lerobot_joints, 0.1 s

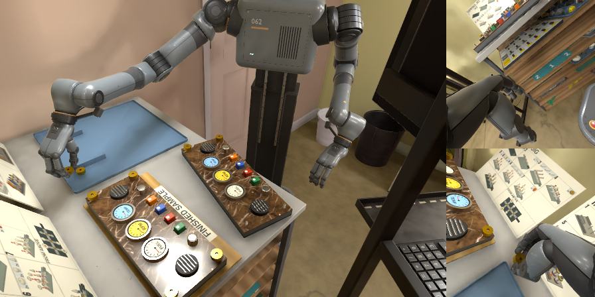R joints 31 45 -6 69 44 -63 0, 680 -485 969, 0 0 -100, 100 -3 0, 18, tips 16 26 123, 25 61 125, 6 62 124, -13 42 57. L joints -52 17 -9 132 32 -47 -37, 251 251 782, 0 0 -100, -87 50 0, 80, tips 17 2 123, 28 -94 124, 6 -95 125, -17 -96 121. Torso joints 737. Base. Camera 1167 121 1533, -77 -22 -60, -29 96 1
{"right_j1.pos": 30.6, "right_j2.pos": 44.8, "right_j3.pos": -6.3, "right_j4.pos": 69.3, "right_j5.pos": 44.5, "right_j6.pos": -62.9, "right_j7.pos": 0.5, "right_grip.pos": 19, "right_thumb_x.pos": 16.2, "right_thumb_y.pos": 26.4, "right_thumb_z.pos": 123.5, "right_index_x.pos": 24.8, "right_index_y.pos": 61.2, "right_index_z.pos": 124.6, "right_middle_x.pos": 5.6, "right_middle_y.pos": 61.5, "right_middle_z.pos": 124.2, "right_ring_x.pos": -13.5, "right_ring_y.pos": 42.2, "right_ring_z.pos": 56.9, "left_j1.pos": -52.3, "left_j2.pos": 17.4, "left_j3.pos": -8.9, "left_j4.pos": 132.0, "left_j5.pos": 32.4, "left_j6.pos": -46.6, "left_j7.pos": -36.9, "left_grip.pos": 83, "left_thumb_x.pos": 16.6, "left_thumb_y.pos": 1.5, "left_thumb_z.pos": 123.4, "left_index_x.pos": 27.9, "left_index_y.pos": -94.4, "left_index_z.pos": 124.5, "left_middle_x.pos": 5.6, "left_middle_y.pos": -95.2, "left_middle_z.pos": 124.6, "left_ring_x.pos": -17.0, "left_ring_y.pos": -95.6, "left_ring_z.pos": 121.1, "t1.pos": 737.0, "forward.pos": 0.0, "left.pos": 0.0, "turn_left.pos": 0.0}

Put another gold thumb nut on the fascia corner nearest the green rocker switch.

{"right_j1.pos": 30.4, "right_j2.pos": 44.8, "right_j3.pos": -6.3, "right_j4.pos": 69.5, "right_j5.pos": 44.4, "right_j6.pos": -63.0, "right_j7.pos": 0.6, "right_grip.pos": 4, "right_thumb_x.pos": 18.3, "right_thumb_y.pos": 47.4, "right_thumb_z.pos": 117.1, "right_index_x.pos": 23.8, "right_index_y.pos": 50.9, "right_index_z.pos": 121.2, "right_middle_x.pos": 5.6, "right_middle_y.pos": 52.4, "right_middle_z.pos": 120.3, "right_ring_x.pos": -13.3, "right_ring_y.pos": 41.4, "right_ring_z.pos": 57.4, "left_j1.pos": -52.5, "left_j2.pos": 17.5, "left_j3.pos": -8.8, "left_j4.pos": 132.0, "left_j5.pos": 32.5, "left_j6.pos": -46.5, "left_j7.pos": -37.0, "left_grip.pos": 84, "left_thumb_x.pos": 16.2, "left_thumb_y.pos": 1.4, "left_thumb_z.pos": 123.5, "left_index_x.pos": 27.9, "left_index_y.pos": -94.5, "left_index_z.pos": 124.5, "left_middle_x.pos": 5.6, "left_middle_y.pos": -94.5, "left_middle_z.pos": 124.6, "left_ring_x.pos": -16.5, "left_ring_y.pos": -95.5, "left_ring_z.pos": 121.1, "t1.pos": 737.0, "forward.pos": 0.0, "left.pos": 0.0, "turn_left.pos": 6.9}
